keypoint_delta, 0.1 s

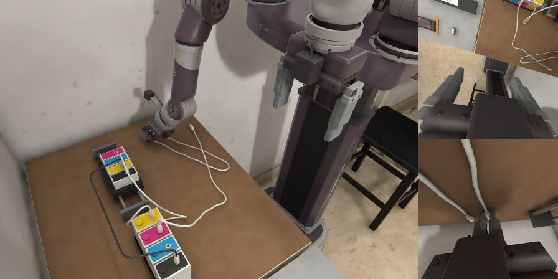R -200 644 715, -59 74 31, -48 -1 -88, 9. L 161 289 374, 0 100 0, -62 0 78, 94. Camera 662, 1 68 73, 100 -1 0

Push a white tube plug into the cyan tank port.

R500493500495501491504501508 L499500500
